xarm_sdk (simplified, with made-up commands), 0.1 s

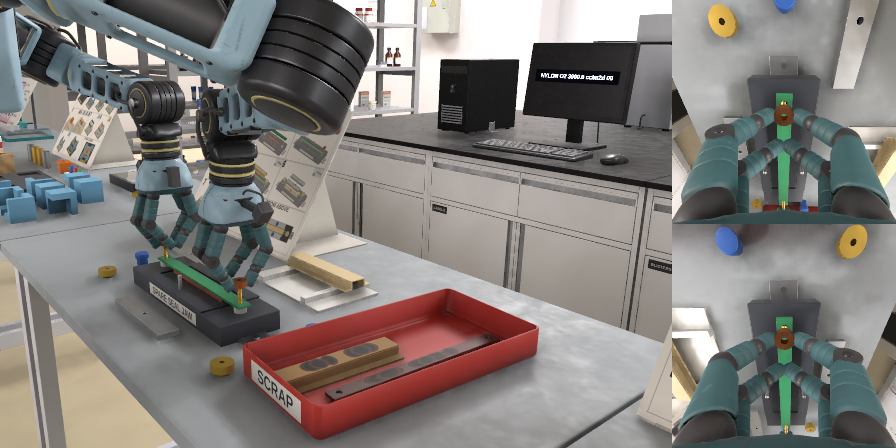R 353 -105 928, 0 7 -100, -100 1 0, 15, tips 19 -15 131, 19 16 131, -19 6 128, -19 -6 128. L 353 101 928, 0 -7 -100, 100 -1 0, 15, tips 18 15 130, 19 -16 131, -19 -7 128, -19 6 128. Base. Camera -53 -843 1232, 60 75 -27, 78 -62 0
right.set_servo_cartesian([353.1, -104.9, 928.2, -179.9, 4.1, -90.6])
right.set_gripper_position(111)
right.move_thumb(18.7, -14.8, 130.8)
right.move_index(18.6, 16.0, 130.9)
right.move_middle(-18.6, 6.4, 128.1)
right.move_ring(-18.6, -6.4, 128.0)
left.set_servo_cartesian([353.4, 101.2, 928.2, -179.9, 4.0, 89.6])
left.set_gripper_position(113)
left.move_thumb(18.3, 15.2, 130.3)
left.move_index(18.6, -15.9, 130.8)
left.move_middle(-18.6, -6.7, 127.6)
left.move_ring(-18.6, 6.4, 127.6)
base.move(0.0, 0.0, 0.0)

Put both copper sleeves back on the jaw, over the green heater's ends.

right.set_servo_cartesian([353.0, -104.9, 921.1, -179.9, 4.1, -90.6])
right.set_gripper_position(3)
right.move_thumb(18.7, -5.8, 127.7)
right.move_index(18.6, 2.5, 126.0)
right.move_middle(-18.6, 2.3, 126.4)
right.move_ring(-18.6, -2.2, 126.3)
left.set_servo_cartesian([353.4, 101.2, 921.2, -179.9, 4.0, 89.6])
left.set_gripper_position(1)
left.move_thumb(18.3, 7.9, 128.0)
left.move_index(18.6, -3.7, 126.5)
left.move_middle(-18.6, -3.4, 126.2)
left.move_ring(-18.6, 3.0, 126.3)
base.move(0.1, 0.1, 0.0)
